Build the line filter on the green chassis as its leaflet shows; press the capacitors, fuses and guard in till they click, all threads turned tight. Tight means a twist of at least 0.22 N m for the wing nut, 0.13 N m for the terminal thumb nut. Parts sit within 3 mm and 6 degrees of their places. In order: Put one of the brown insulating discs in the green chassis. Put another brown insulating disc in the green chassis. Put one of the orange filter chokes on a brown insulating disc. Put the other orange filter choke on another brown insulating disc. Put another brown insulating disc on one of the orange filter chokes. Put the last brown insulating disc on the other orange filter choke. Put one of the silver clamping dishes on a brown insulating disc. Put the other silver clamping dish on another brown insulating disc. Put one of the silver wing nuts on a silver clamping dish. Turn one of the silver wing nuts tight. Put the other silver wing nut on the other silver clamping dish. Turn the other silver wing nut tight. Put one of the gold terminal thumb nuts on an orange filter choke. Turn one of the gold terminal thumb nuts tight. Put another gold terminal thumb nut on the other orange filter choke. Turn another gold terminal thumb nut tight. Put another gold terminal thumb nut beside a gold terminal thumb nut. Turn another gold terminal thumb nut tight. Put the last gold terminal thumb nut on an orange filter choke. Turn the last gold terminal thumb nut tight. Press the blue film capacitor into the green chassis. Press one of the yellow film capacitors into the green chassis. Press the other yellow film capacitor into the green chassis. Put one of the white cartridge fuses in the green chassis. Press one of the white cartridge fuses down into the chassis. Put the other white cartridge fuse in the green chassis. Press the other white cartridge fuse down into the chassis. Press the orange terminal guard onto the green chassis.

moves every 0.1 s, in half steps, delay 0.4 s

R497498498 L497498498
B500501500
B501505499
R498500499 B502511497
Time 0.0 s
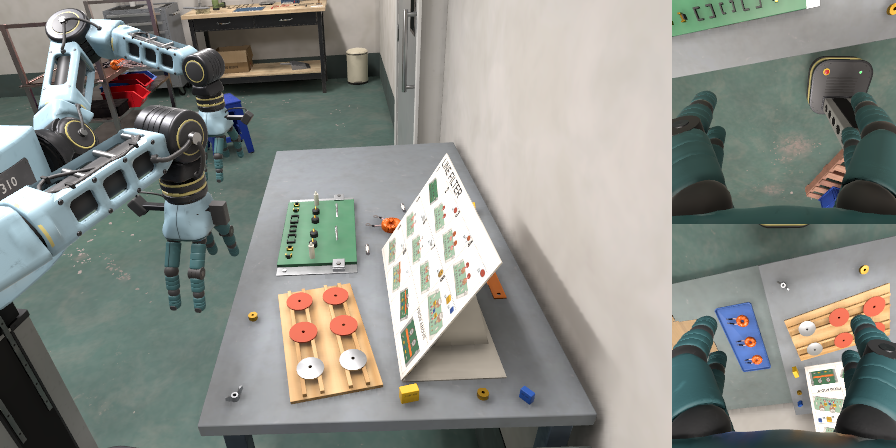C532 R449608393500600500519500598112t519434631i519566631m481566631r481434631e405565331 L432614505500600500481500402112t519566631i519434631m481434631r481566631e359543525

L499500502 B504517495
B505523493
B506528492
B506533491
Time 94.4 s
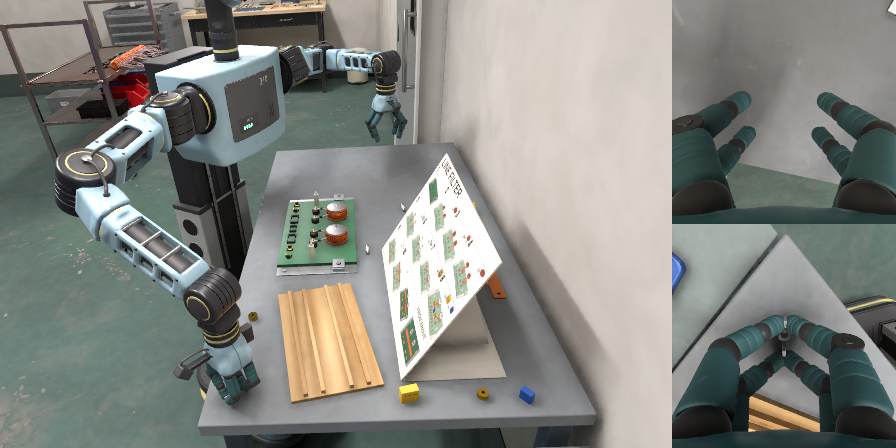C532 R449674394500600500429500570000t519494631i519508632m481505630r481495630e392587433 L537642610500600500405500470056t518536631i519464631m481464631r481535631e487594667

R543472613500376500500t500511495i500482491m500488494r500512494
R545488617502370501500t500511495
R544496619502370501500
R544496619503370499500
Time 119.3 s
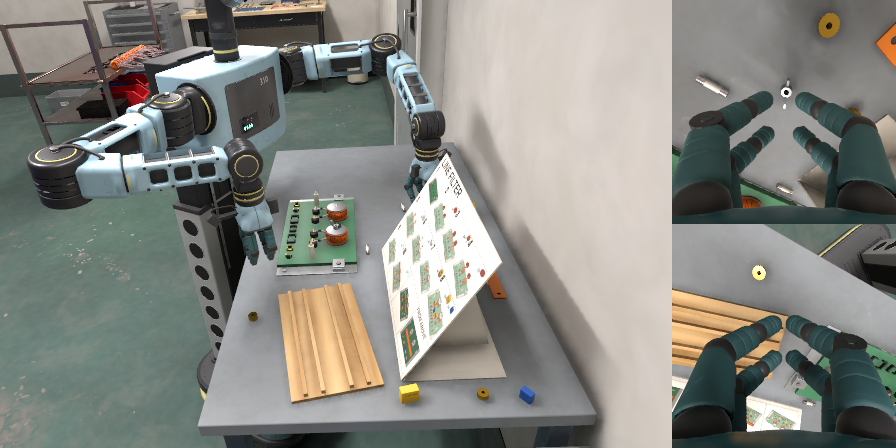C532 R452645451501600501458499591003t519491631i519509631m481509631r481490631e376583439 L556663535499600501561501420018t518517631i519483631m481483631r481517631e536579603

R483496478
hold
hold
L499498502
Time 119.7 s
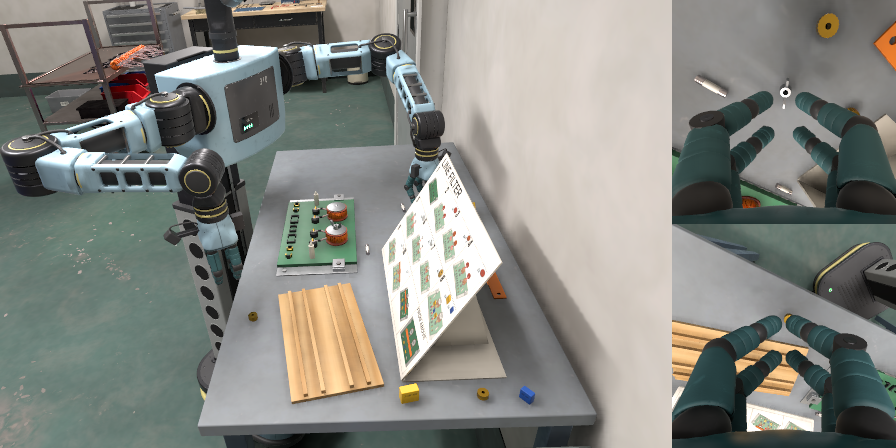C532 R441642436500600501458499591003t519491631i519509631m481509631r481490631e365583447 L556663535500600500561500420018t518517631i519483631m481483631r481517631e536580603

hold
hold
R500500504
R501500505 L501500503
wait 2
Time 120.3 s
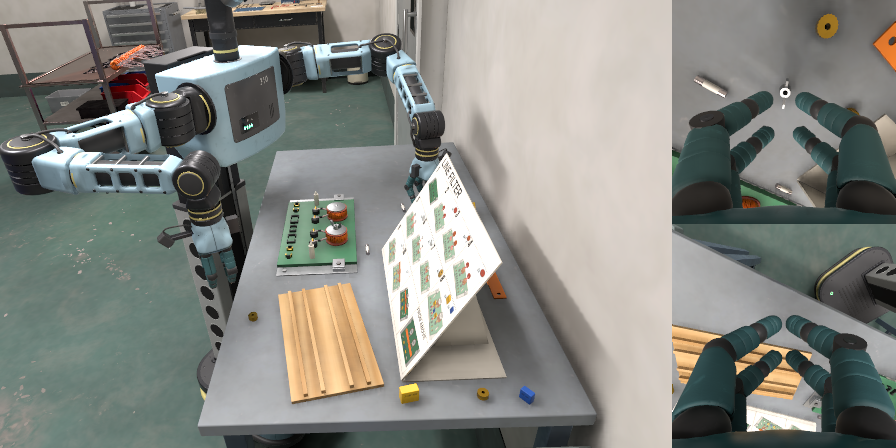C532 R440642435500600500458500591003t519491631i519509631m481509631r481490631e365583447 L556663535500600500561500420018t518517631i519483631m481483631r481517631e536579603

hold
L499514502500510500500
L499532502500520500500
L499550502500524500500e500518484
L499558502500520500500
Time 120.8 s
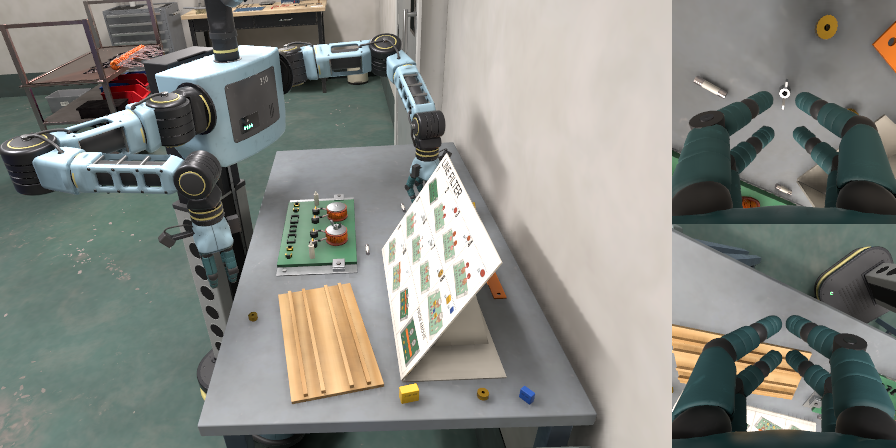C532 R440642435500600500458500591003t519491631i519509631m481509631r481490631e365583447 L556663535500600500561500420018t518517631i519483631m481483631r481517631e536580603

L499548502
L498534503
L499516502498502499500
hold
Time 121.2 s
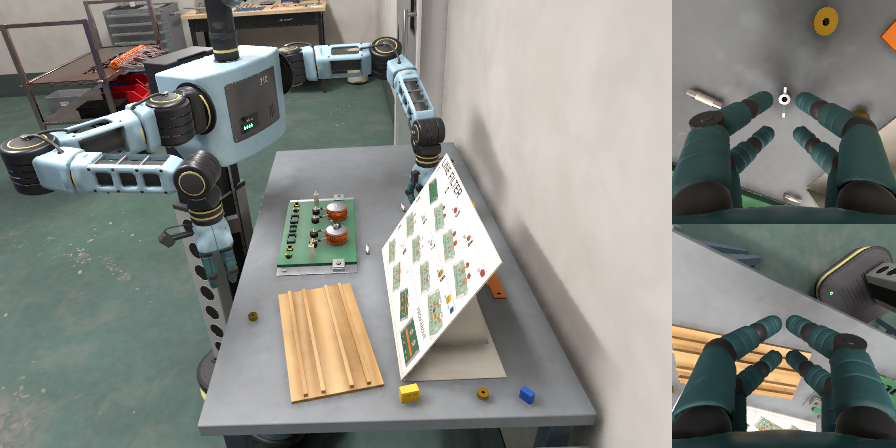C532 R440642435500600500458500591003t519491631i519509631m481509631r481490631e365582447 L557670535500600500551501414018t518517631i519483631m481483631r481517631e536582601

hold
Lt500496500i500505500m500505500r500495500
hold
Lt500496500i500505500m500505500r500495500
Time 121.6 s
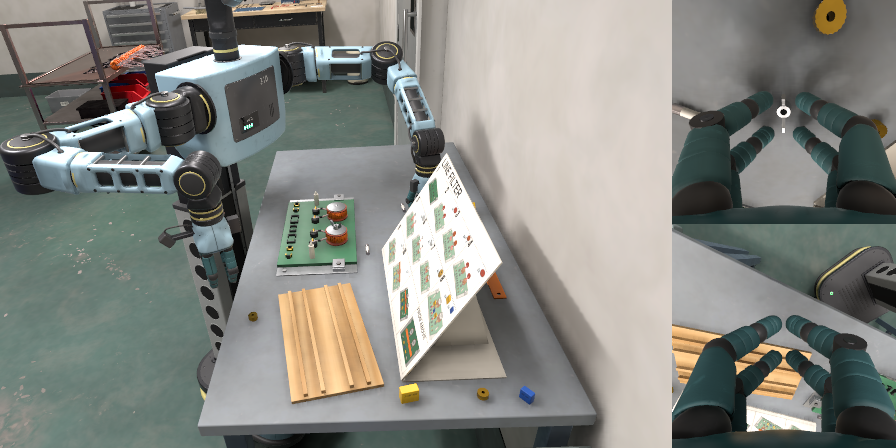C532 R440642435500600500458500591003t519491631i519509631m481509631r481490631e365582447 L557675535500600500549500413018t518517631i519483631m481483631r481517631e536585600

Lt500496500i500505500m500505500r500495500
Lt500496500i500505500m500505500r500495500
Lt500496500i500505500m500505500r500495500
Lt500496500i500505500m500505500r500495500
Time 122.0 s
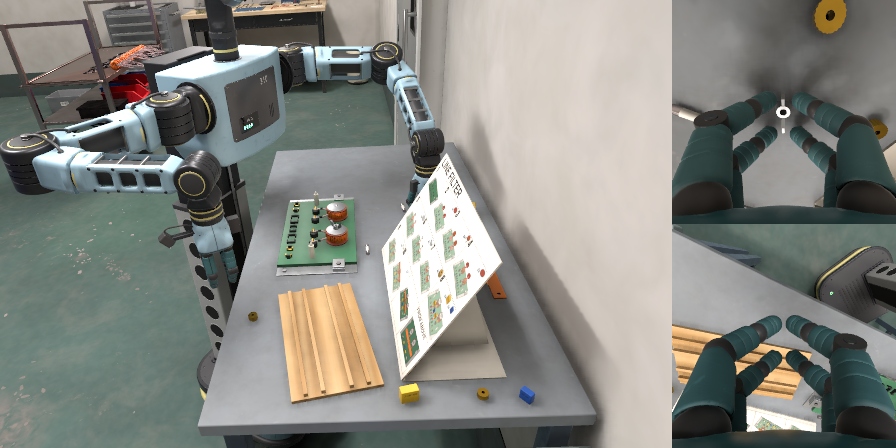C532 R440642435500600500458500591003t519491631i519509631m481509631r481490631e365582447 L557675535500600500549500413010t518514631i519487631m481487631r481512631e536585600

Lt500496500i500505500m500504500r500496500
Lt500498499i500505498m500504498r500496498
L498500503t500495497i500510494m500509495r500491495
Lt500491495i500516491m500515492r500485492
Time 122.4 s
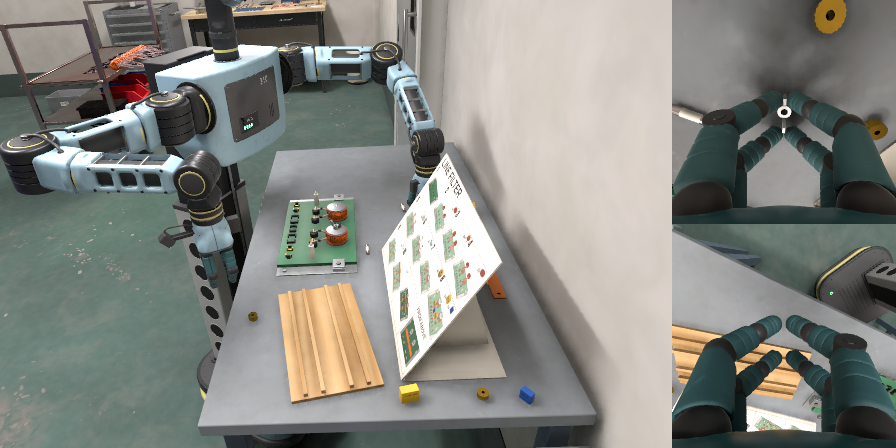C532 R440642435500600500458500591003t519491631i519509631m481509631r481490631e365582447 L557675535500600500549500413001t518509631i519492632m481493631r481507631e536585600

Lt500490495
Lm500513493r500488494
Lr500487493
hold
hold
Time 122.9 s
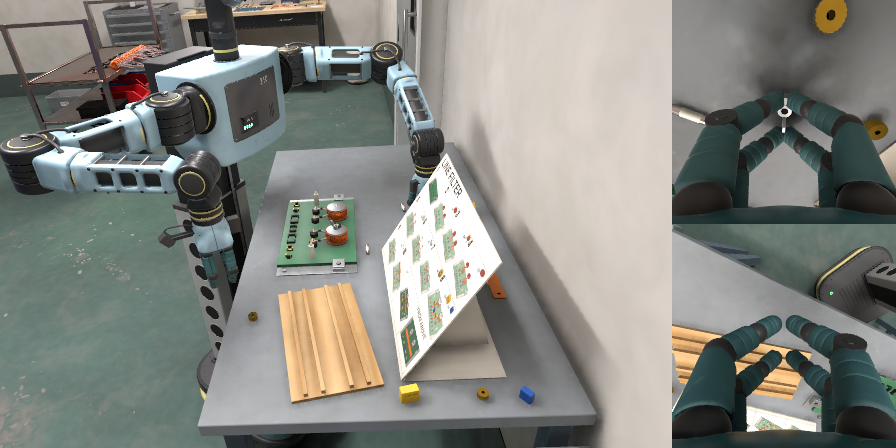C532 R440642435500600500458500591003t519491631i519509631m481509631r481490631e365582447 L556675535500600500549500413000t518508630i519494631m481495630r481504630e536585600

L497478501
L489456503
L458434508500506500500
L420426513500512500500
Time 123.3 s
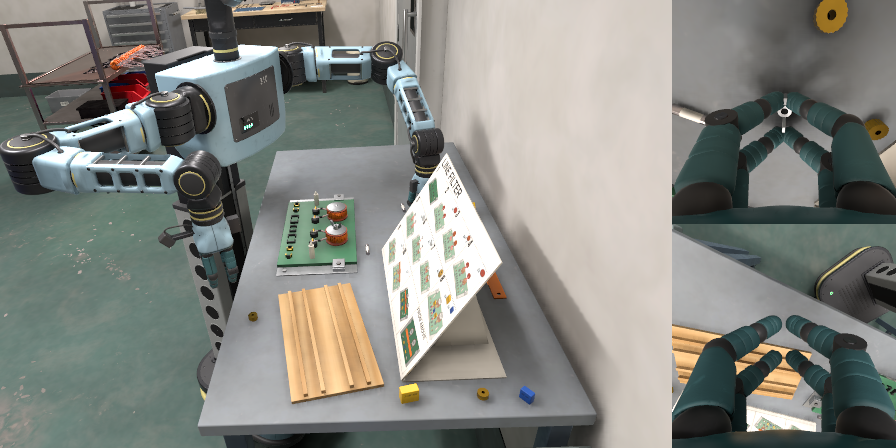C532 R440642435500600500458500591003t519491631i519509631m481509631r481490631e365582447 L556675535500600500549500413000t518508630i519494631m481495630r481504630e536585600

L383440517500520500500
L360460522500524500500
L347478524502526501500
L342486523501526503500e497480505
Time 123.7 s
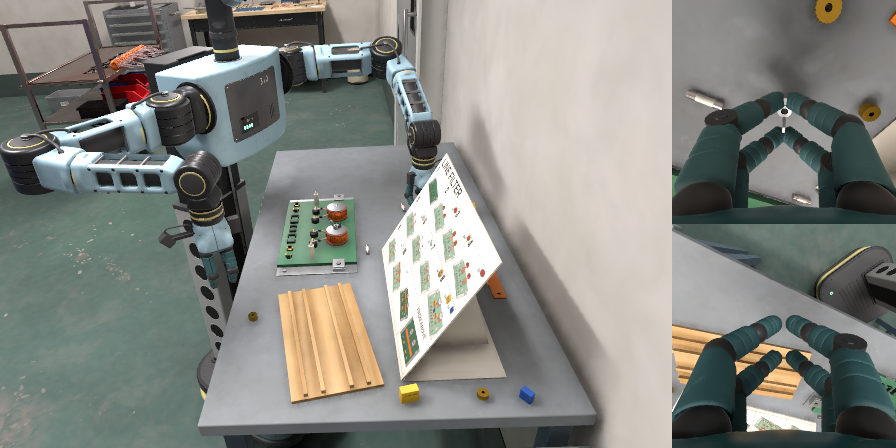C532 R440642435500600500458500591003t519491631i519509631m481509631r481490631e365582447 L551666536500600500547500412000t518508630i519494631m481495630r481504630e536579605

L341490522501526503500e498482487
L342490523501526503500e499484474
L359492524501522503500
L381494521501520503500
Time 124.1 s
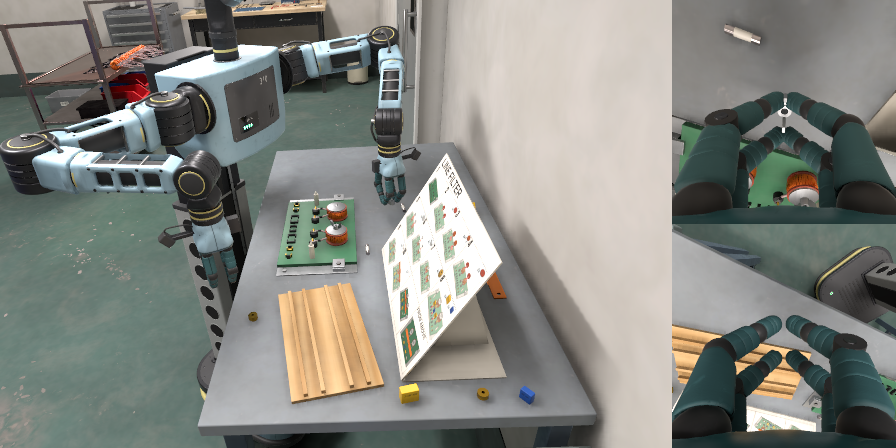C532 R440642435500600500458500591003t519491631i519509631m481509631r481490631e365582447 L526660539501600500534499406000t518508630i519494631m481495630r481504630e535575609

L415498515501514503500
L443500510501510503500
L468502507
hold
